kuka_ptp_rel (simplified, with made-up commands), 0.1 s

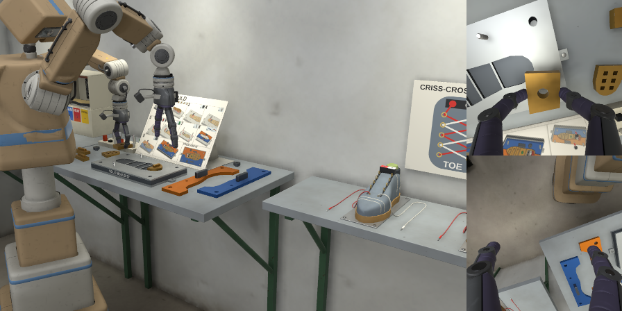R joints -19 145 28 120 -56 39 66, 328 -344 255, 0 0 -100, 0 100 0, 126, tips 0 -74 146, 0 74 147. L joints 108 39 -115 113 -73 7 82, 363 280 88, 0 1 -100, -18 98 1, 42, tips 0 29 146, 0 -30 147. Torso joints 528. Base. Camera -139 -1639 593, 45 85 -28, 88 -47 0

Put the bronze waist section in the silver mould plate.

R: PTP_REL {A1 -0.09, A2 -0.04, A3 0.00, A4 0.07, A5 0.05, A6 -0.14, A7 0.06}
L: PTP_REL {A1 -0.40, A2 -4.80, A3 -0.26, A4 -1.47, A5 1.29, A6 -0.10, A7 6.12}
L: GRIP(27.4)
